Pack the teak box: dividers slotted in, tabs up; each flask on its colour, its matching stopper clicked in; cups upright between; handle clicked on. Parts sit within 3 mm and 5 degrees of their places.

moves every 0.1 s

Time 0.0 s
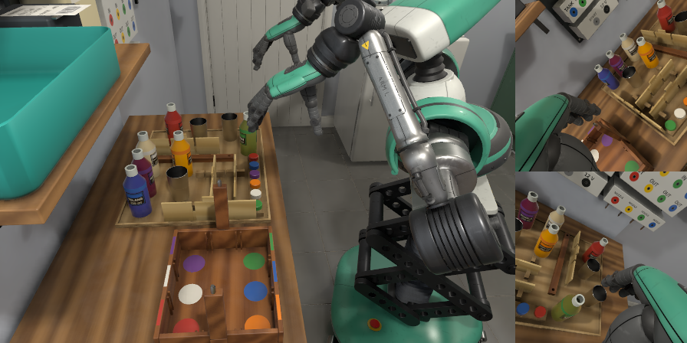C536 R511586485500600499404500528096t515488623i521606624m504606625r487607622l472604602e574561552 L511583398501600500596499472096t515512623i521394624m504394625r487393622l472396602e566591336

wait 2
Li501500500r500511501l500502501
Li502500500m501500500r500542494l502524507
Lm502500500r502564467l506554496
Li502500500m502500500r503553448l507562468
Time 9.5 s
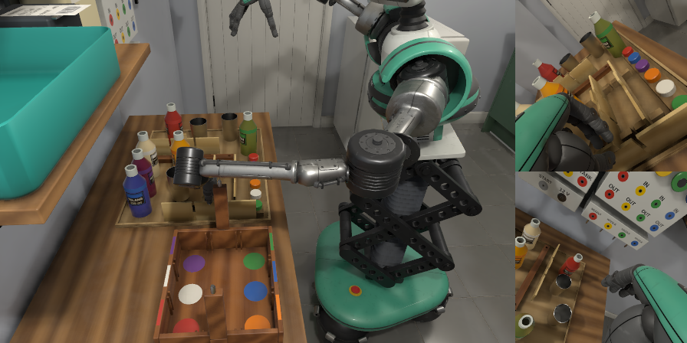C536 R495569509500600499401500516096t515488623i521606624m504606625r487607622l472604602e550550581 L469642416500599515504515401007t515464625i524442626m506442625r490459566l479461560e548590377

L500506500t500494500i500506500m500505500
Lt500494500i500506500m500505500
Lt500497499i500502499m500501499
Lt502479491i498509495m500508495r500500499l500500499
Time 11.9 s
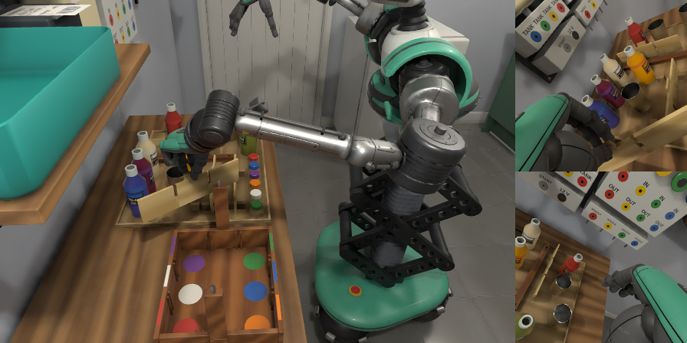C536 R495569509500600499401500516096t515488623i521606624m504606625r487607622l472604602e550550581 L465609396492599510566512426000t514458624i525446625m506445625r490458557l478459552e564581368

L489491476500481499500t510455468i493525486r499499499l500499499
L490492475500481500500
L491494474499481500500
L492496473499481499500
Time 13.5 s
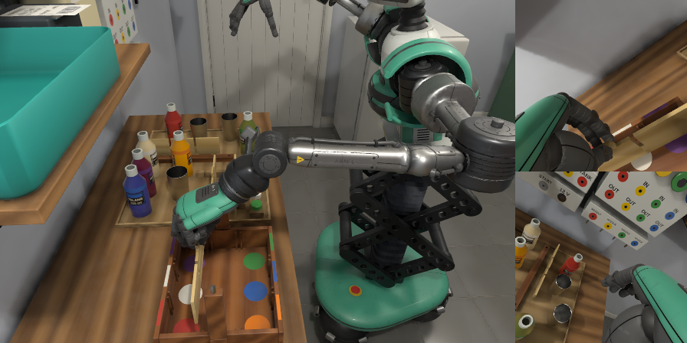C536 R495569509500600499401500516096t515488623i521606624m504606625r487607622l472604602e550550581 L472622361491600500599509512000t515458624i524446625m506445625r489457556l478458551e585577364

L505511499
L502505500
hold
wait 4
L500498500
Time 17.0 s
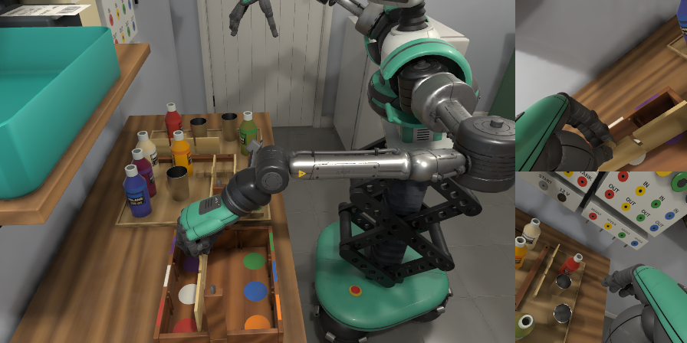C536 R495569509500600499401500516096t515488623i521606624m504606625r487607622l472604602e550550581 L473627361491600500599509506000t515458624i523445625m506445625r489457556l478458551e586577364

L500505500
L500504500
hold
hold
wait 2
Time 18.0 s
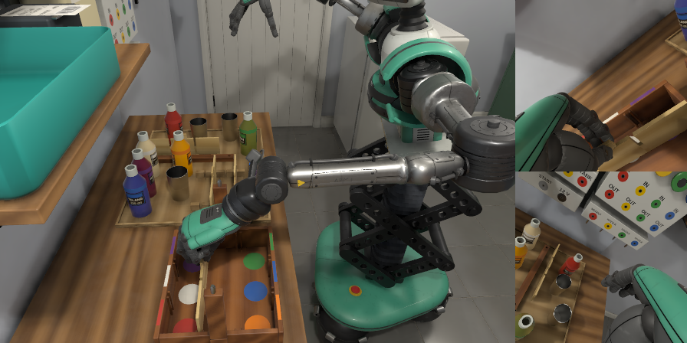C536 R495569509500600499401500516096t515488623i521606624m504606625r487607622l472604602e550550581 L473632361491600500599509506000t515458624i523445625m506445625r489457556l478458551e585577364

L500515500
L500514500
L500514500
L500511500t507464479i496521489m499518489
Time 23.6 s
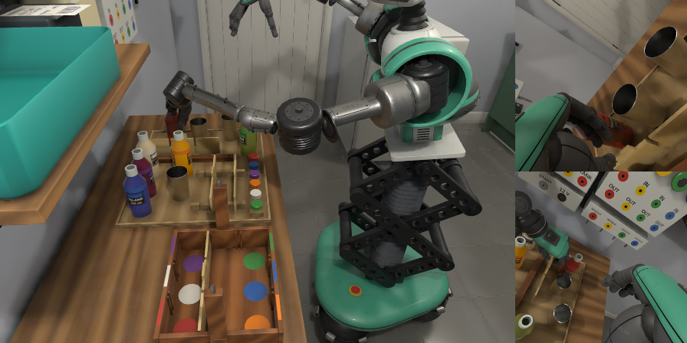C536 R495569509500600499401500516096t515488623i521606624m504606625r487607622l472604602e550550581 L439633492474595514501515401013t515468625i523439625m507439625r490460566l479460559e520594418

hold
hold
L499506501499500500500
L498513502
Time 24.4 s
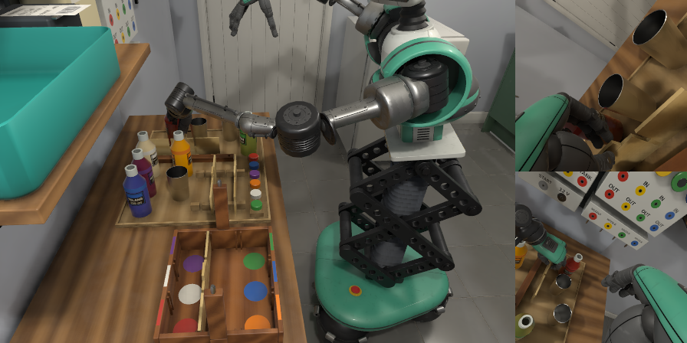C536 R495569509500600499401500516096t515488623i521606624m504606625r487607622l472604602e550550581 L439642493474596513501513401006t515464625i523443626m507442625r490460566l479460559e520598420

L500505499t500494500i500505500m500505500
L500502500t500494500i500505500m500505500
Lt500498500i500501500m500501500
Lt502479491i498509495m499508495r500500499l500500499
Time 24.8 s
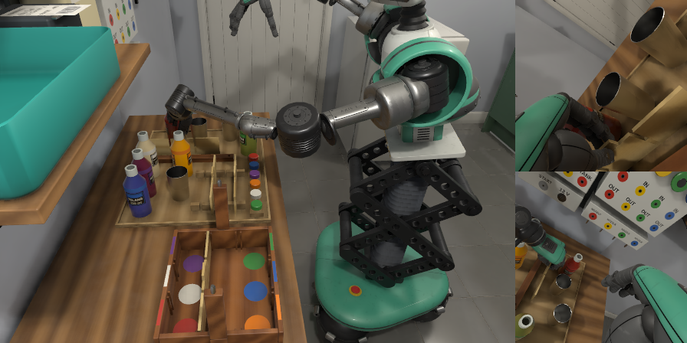C536 R495569509500600499401500516096t515488623i521606624m504606625r487607622l472604602e550550581 L439643493473596513501514401002t515462626i524445626m507444626r490460566l479460559e520598421

Lt506462478i496518490m498516489r500500497l500500498
Lt509452466i494525486m498523485l501500497
Lt508454468r500500497
Lr500500497l501499498
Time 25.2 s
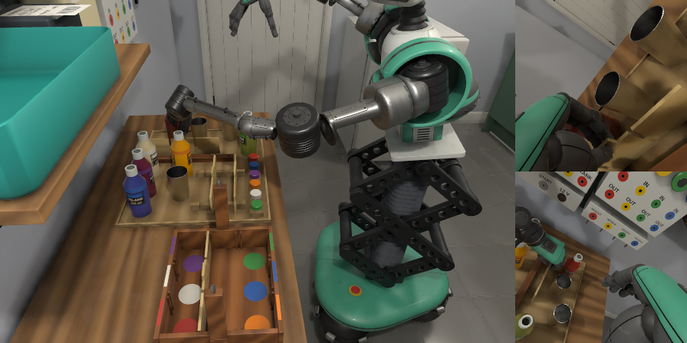C536 R495569509500600499401500516096t515488623i521606624m504606625r487607622l472604602e550550581 L438643493473596513501513401000t515458624i524445625m506445625r490460563l479460556e520598421

Ll500500498
Lm498523485r500500497l500500498
L500493500
L501482500r500500497l500499498
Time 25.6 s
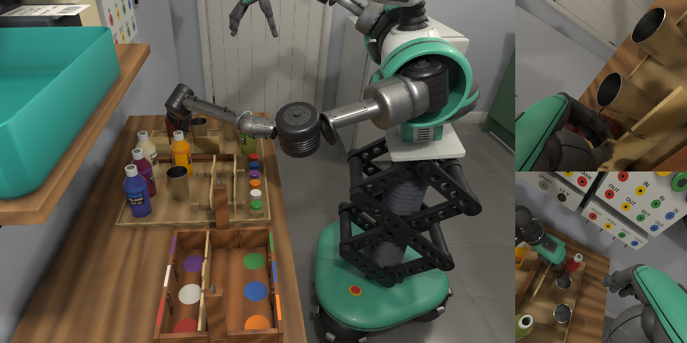C536 R495569509500600499401500516096t515488623i521606624m504606625r487607622l472604602e550550581 L438641493473596513501513401000t515458624i524445625m507445625r491460560l479460554e520598421

L502470498e498485493
L504460496
L508454492r499499498l500499498
L513452487
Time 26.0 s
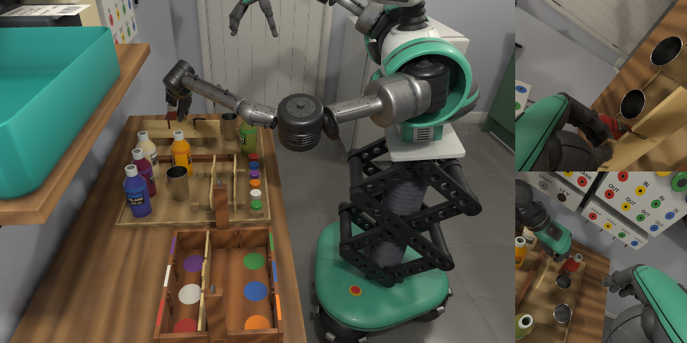C536 R495569509500600499401500516096t515488623i521606624m504606625r487607622l472604602e550550581 L441624491473596513501513401000t515458624i524445625m507445625r490460557l478459552e520591416

L519454480500498500500
L524458474500495500500r500498499e513484462
L528464469500492500500e518485457
L530470466500489499500e524489456
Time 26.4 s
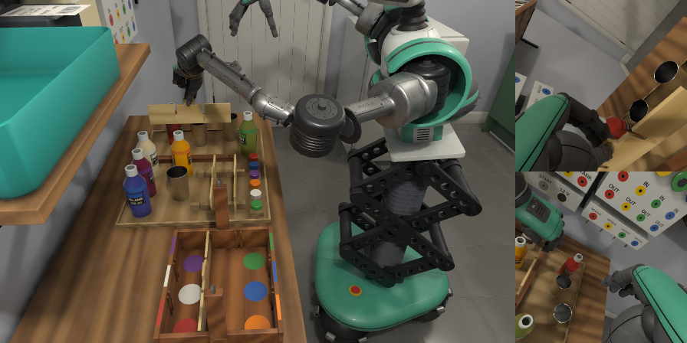C536 R495569509500600499401500516096t515488623i521606624m504606625r487607622l472604602e550550581 L452607479471595510510513401000t515458624i524445625m507445625r490458556l478458551e526585401

L531475464500487499500e527490458
L531477462500486499500
L531481459500485499500
L529482457500484499500
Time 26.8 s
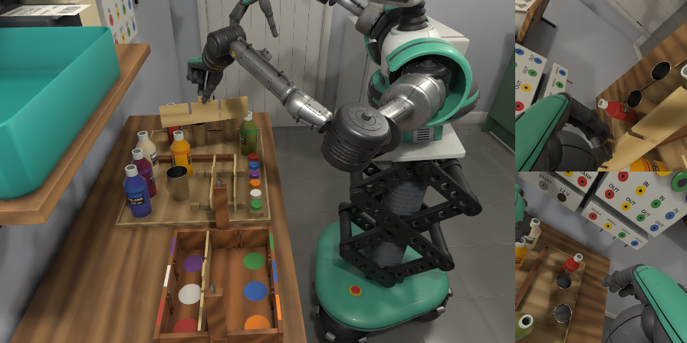C536 R495569509500600499401500516096t515488623i521606624m504606625r487607622l472604602e550550581 L463599465470595505529513405000t515458624i524445625m507445625r490458556l478458551e540581383

L526483456499483499500
L524483455499483499500
L522484453500482499500
L519485451500481499500
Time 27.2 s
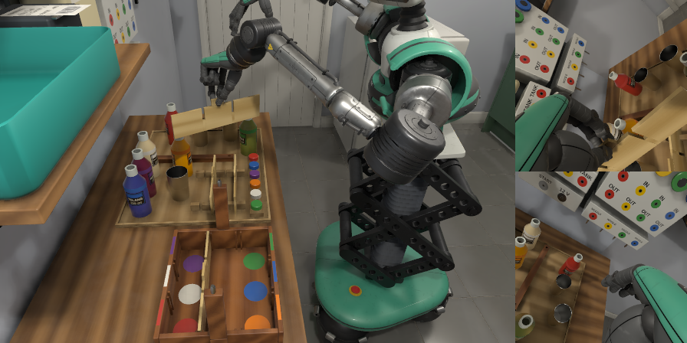C536 R495569509500600499401500516096t515488623i521606624m504606625r487607622l472604602e550550581 L475592445471596497552513416000t515458624i524445625m507445625r490458556l478458551e557579372

L516486450499481499500
L515488450499482499500
L514491450500482499500
L513494449500481499500
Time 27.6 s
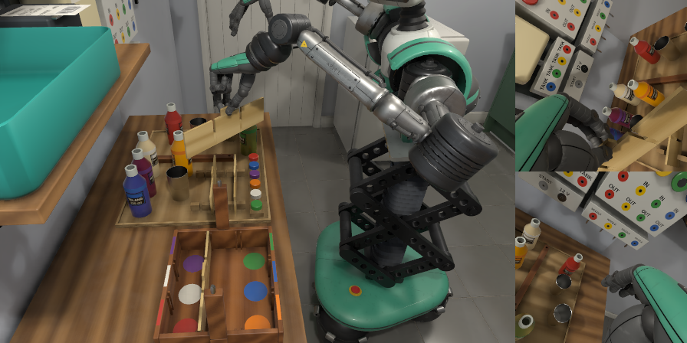C536 R495569509500600499401500516096t515488623i521606624m504606625r487607622l472604602e550550581 L483587421474596488576513436000t515458624i524445625m507445625r490458556l478458551e573577366

L513499449499481500500
L515506450499482500500e537503495
L515513451500482499500
L513518452500482499500
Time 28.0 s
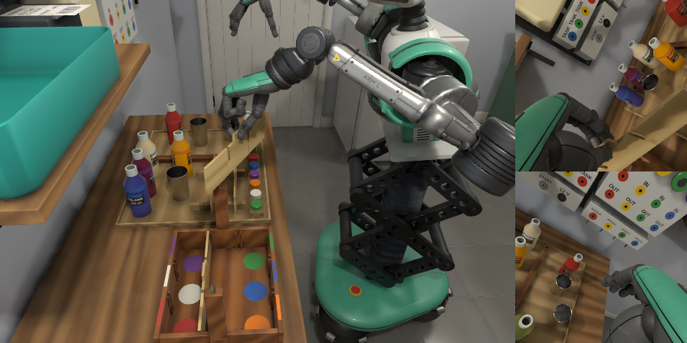C536 R495569509500600499401500516096t515488623i521606624m504606625r487607622l472604602e550550581 L489590399479596481590512459000t515458624i524445625m507445625r490458556l478458551e590578364

L510525454499483499500t509456469i494525486
L507530457499484500500
L503533459500484500500
L498534459500485500500e513500502
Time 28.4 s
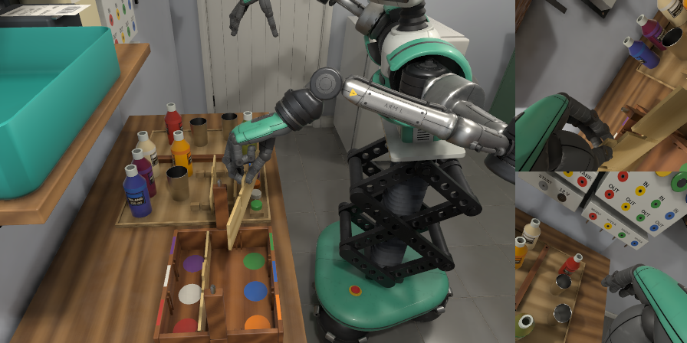C536 R495569509500600499401500516096t515488623i521606624m504606625r487607622l472604602e550550581 L493604380484596477598512482000t515458624i523445625m507445625r490458556l478458551e603577365

L495535461500486500500e506501501
L493534464500488500500
L493531470499490500500
L493526476499492500500
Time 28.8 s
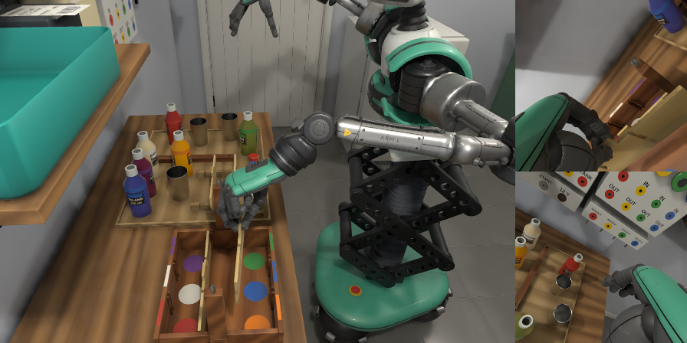C536 R495569509500600499401500516096t515488623i521606624m504606625r487607622l472604602e550550581 L491616367488596474599511498000t515458624i523445625m507445625r490458556l478458551e604577366

L495520483499494500500
L497515490500497500500
L499510495500499500500
L499505499
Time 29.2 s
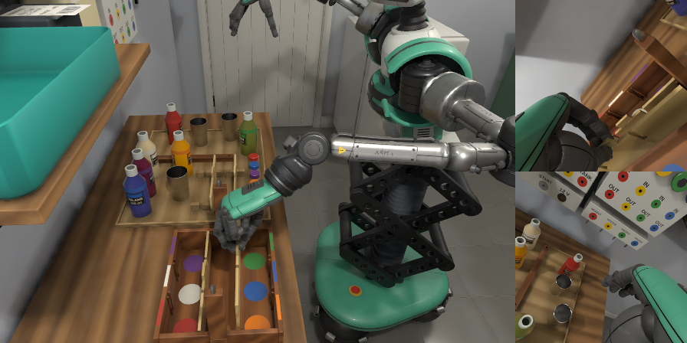C536 R495569509500600499401500516096t515488623i521606624m504606625r487607622l472604602e550550581 L489624361490596474599511503000t515458624i523445625m507445625r490458556l478458551e603577365

hold
L500499501
hold
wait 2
L500498500
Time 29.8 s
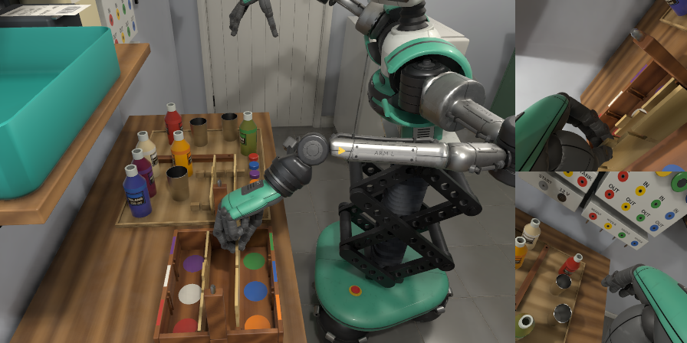C536 R495569509500600499401500516096t515488623i521606624m504606625r487607622l472604602e550550581 L489624361490596473599511503000t515458624i523445625m507445625r490458556l478458551e603577365

hold
hold
hold
L500502501500499501500
L500504501499498501500t509456470m497524484
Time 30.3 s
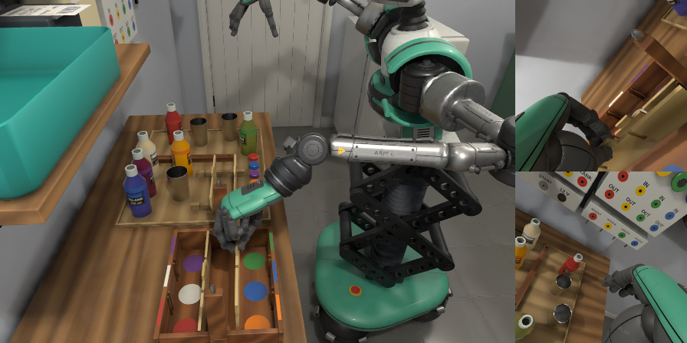C536 R495569509500600499401500516096t515488623i521606624m504606625r487607622l472604602e550550581 L489624361490596473599512504000t515458624i523445625m507445625r490458556l478458551e603577365

L501503501
hold
hold
hold
L500501500
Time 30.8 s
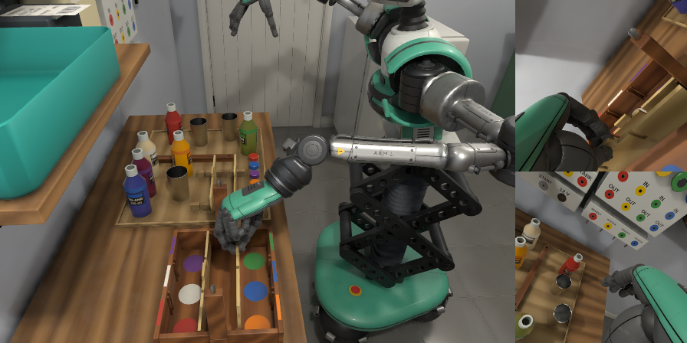C536 R495569509500600499401500516096t515488623i521606624m504606625r487607622l472604602e550550581 L489625362490596472599512505000t515458624i523445625m507445625r490458556l478458551e603577365

L500503500
L500505500
L500506500
L500506500
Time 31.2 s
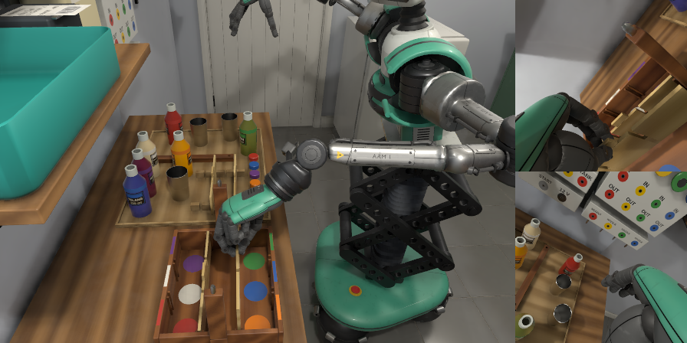C536 R495569509500600499401500516096t515488623i521606624m504606625r487607622l472604602e550550581 L489627361490596472599512505000t515458624i523445625m507445625r490458556l478458551e602576365

L500505500
hold
hold
hold
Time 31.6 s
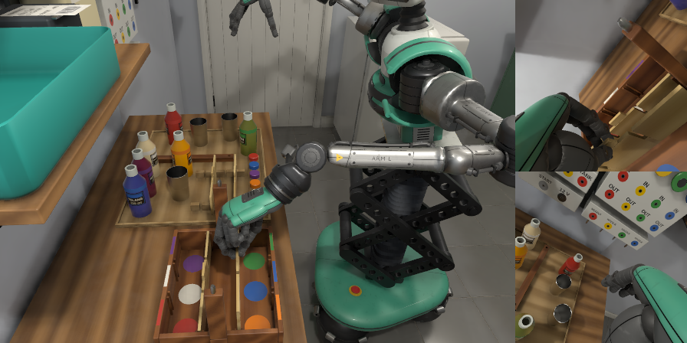C536 R495569509500600499401500516096t515488623i521606624m504606625r487607622l472604602e550550581 L489628361490596472599512505000t515458624i523445625m507445625r490458556l478458551e602576365

L501505500
L501511500
L500515500500501500500e499503500
L500515500e498504500
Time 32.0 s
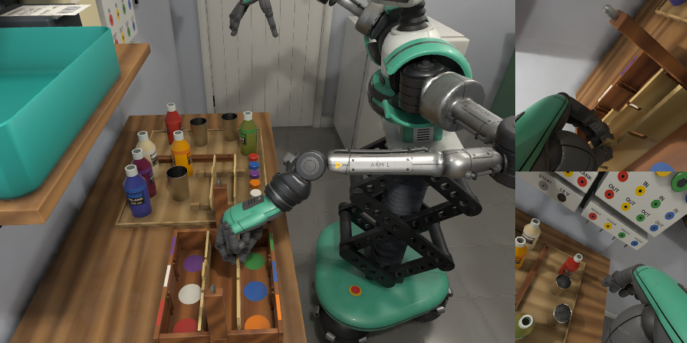C536 R495569509500600499401500516096t515488623i521606624m504606625r487607622l472604602e550550581 L489634361490596472599512504000t515458624i523445625m507445625r490458556l478458551e602577365

L500515500
L500514500
L501514501
L500511500t506465480i496520491m498519489
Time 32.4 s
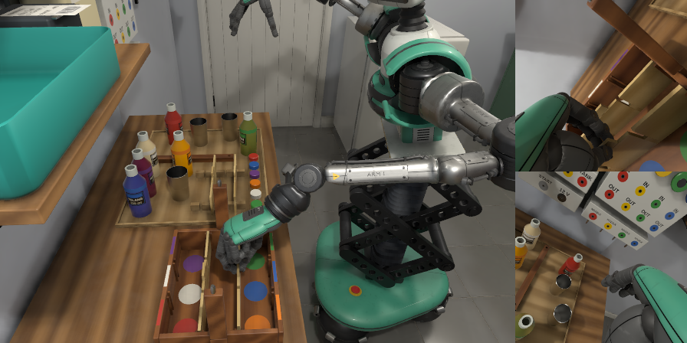C536 R495569509500600499401500516096t515488623i521606624m504606625r487607622l472604602e550550580 L489640362489596473599512504000t515458624i523445625m507445625r490458556l478458551e601577365

L500507500t502487495i499507497m499507497
Lt500501500i501500500m500499500
Lt501501500i501499500
Lt501501500i500498500m501498500
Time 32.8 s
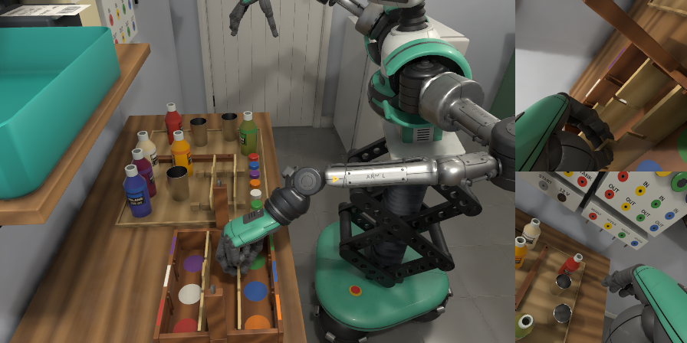C536 R495569509500600499401500516096t515488623i521606624m504606625r487607622l472604602e550550580 L489641361489596472599512504003t515461624i524444625m507443625r490458556l478458551e601577365

Lt500501500i500498500m500498500
Lt500506500i500494500m500494500r500501501l500501501
Lt500508500i500494500r500503503l501502503
Lt500506500i500496500r500502506l501502505
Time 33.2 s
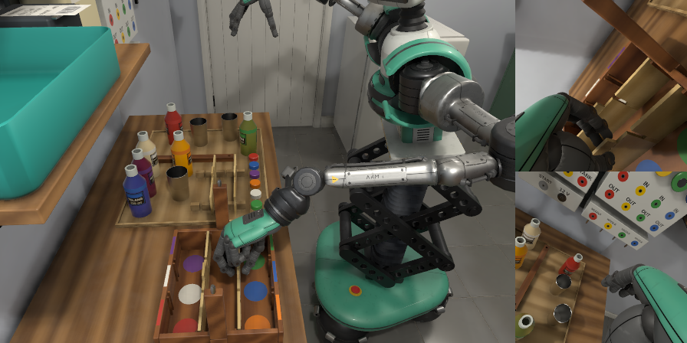C536 R495569509500600499401500516096t515488623i521606624m504606625r487607622l472604602e550550580 L489641362490596472599512504014t515467624i524438625m507438625r490460558l479460553e601577365

Lt500502500i500501500m500501500
Li500502500
Lr500500502l500500502
Lr500500502
Lr500500502l500500502
Lr500500502l500500502
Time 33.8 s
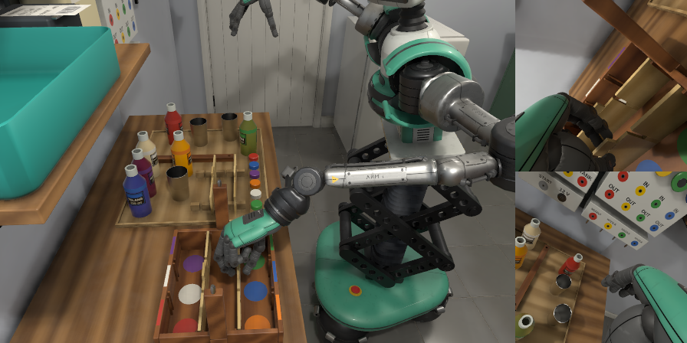C536 R495569509500600499401500516096t515488623i521606624m504606625r487607622l472604602e550550580 L489641362490596472599512504013t515468624i524439625m507439625r490460563l479461557e601577365

L500498500r500500502
L500492500r500500502
L500485500l500500501
L497484503501500500500
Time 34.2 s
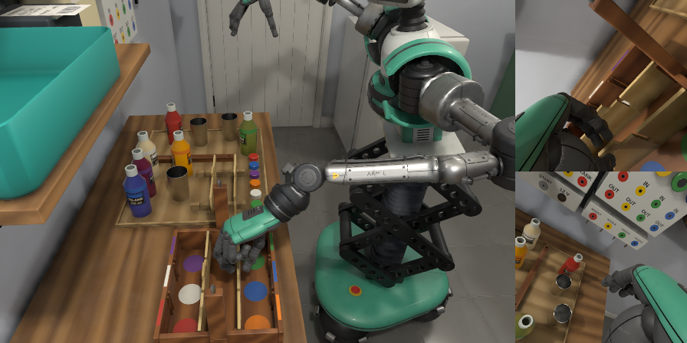C536 R495569509500600499401500516096t515488623i521606624m504606625r487607622l472604602e550550580 L489638361489596472599512504013t515468624i524439625m507439625r490460566l478461559e601577365

L492485506
L485483511502500500500
L479479516504500501500
L473476521505501501500
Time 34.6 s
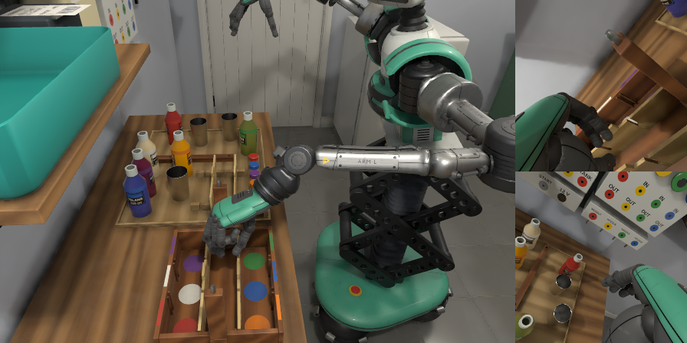C536 R495569509500600499401500516096t515488623i521606624m504606625r487607622l472604602e550550580 L483630366489596476599513504013t515468624i524439625m507439625r490460566l478461560e596578364

L469473526506501500500
L467473530507501500500
L467475533508501501500
L471480536507501501500
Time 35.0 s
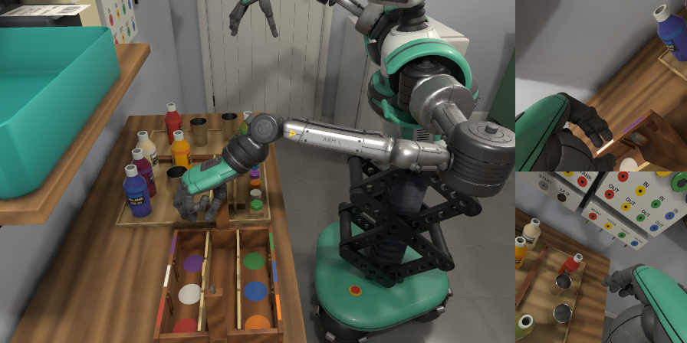C536 R495569509500600499401500516096t515488623i521606624m504606625r487607622l472604602e550550580 L469619378488598486599513504013t515468624i524439625m507439625r490460566l478461560e581579364

L476486540507501501500
L486495544507501501500
L495502548506501501500
L503506551504501500500
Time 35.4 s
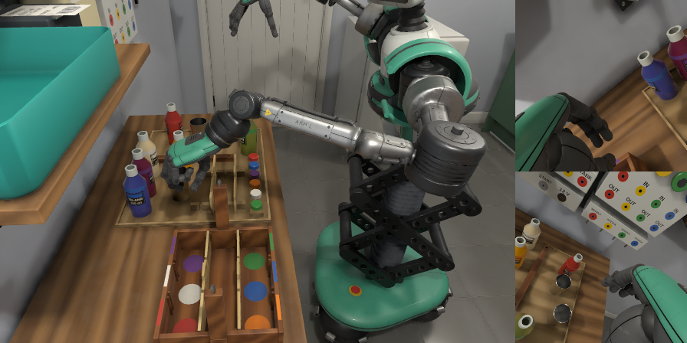C536 R495569509500600499401500516096t515488623i521606624m504606625r487607622l472604602e550550580 L461616395487599495599513504013t515468624i524439625m507439625r490460566l478461560e570580366

L508508553503500500500
L510510553502500500500
L511512553e482501506
L510513552e477499510
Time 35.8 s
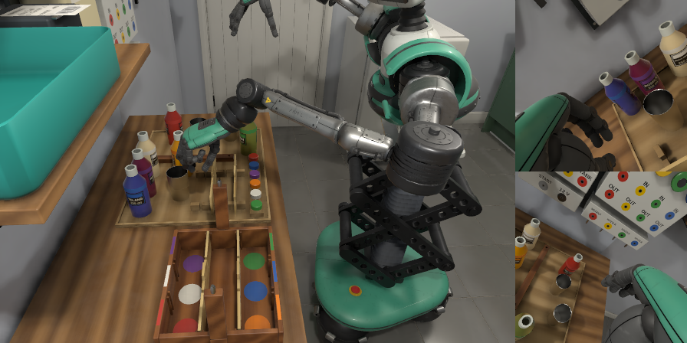C536 R495569509500600499401500516096t515488623i521606624m504606625r487607622l472604602e550550580 L465621420487599499599513504013t515468624i524439625m507439625r490460566l478461560e563581369

L509515551
L508518546
L506519540
L504519528
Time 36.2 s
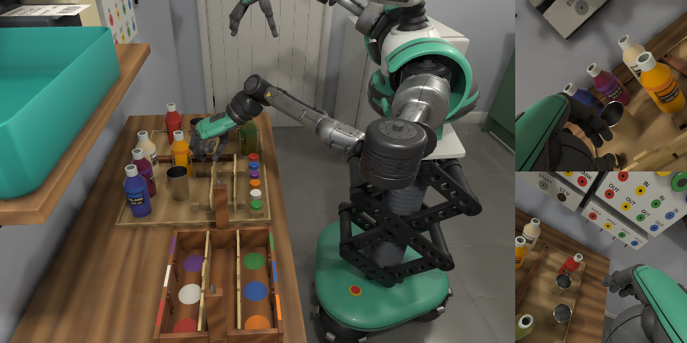C536 R495569509500600499401500516096t515488623i521606624m504606625r487607622l472604602e550550581 L467628440486599499599514504013t515468624i524439625m507439625r490460566l478461560e552583374

L503517518
L502511508
hold
hold
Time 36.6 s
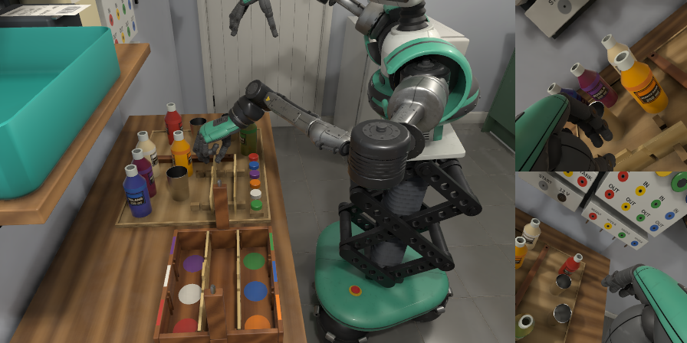C536 R495569509500600499401500516096t515488623i521606624m504606625r487607622l472604602e550550581 L468633445486599499599514504013t515468624i524439625m507439625r490460566l478461560e549585376

hold
hold
L499506499
L499513499500499501500
L500517500
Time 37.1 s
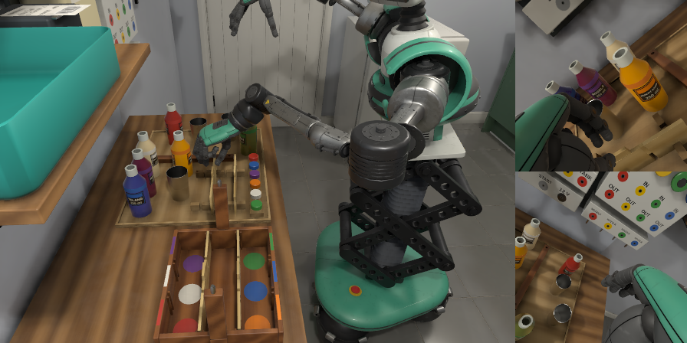C536 R495569509500600499401500516096t515488623i521606624m504606625r487607622l472604602e550550581 L468636445486599499599514504013t515468624i524439625m507439625r490460566l478461560e549586376

L500517500t500497500i500503500m500502500
L500514499t500495500i500505500m500504500
L500510500i500505500m500504500
L500506500t500495500i500505500m500504500
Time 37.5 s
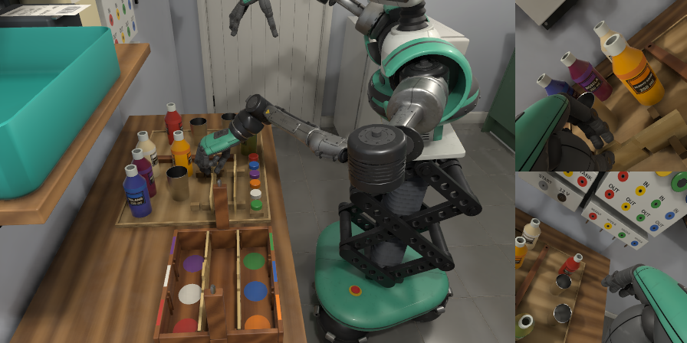C536 R495569509500600499401500516096t515488623i521606624m504606625r487607622l472604602e550550581 L468641445486599499599514505007t515465624i524443625m507442625r490460566l478461560e549587377

Lt500496500i500505500m500505500
Lt500497500
Lt500498499i499502499m499500500
Lt503479491i497510495m499507495r500500499l501500499
